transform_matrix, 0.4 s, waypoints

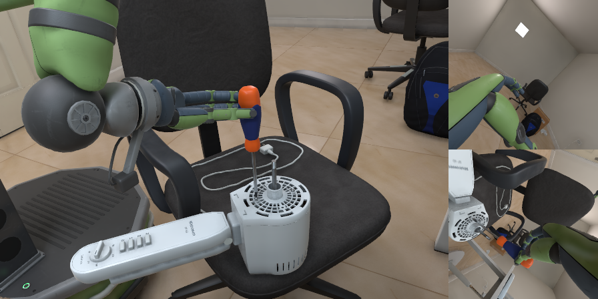R -15 -755 768, 67 -73 -17, 68 69 -25, 21, tips 24 49 144, 21 87 145, 4 83 147. L 532 -86 1015, 38 -88 -27, -92 -36 -12, 118, tips 15 27 141, 23 -110 144, 6 -110 144. Camera -432 -980 987, 72 47 -52, 50 -86 -10
right matrix: -0.294 0.685 0.667 -0.015 -0.049 0.686 -0.726 -0.755 -0.955 -0.246 -0.168 0.768; gripper: 0.021; thumb: 0.024 0.049 0.144; index: 0.021 0.087 0.145; middle: 0.004 0.083 0.147
left matrix: -0.005 -0.924 0.381 0.532 -0.294 -0.363 -0.884 -0.086 0.956 -0.117 -0.270 1.015; gripper: 0.118; thumb: 0.015 0.027 0.141; index: 0.023 -0.110 0.144; middle: 0.006 -0.110 0.144

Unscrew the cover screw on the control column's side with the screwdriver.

right matrix: -0.312 0.564 0.765 -0.015 -0.095 0.782 -0.615 -0.758 -0.945 -0.265 -0.190 0.760; gripper: 0.006; thumb: 0.028 0.085 0.132; index: 0.023 0.065 0.143; middle: 0.006 0.068 0.143
left matrix: -0.006 -0.924 0.383 0.533 -0.294 -0.364 -0.884 -0.086 0.956 -0.118 -0.269 1.014
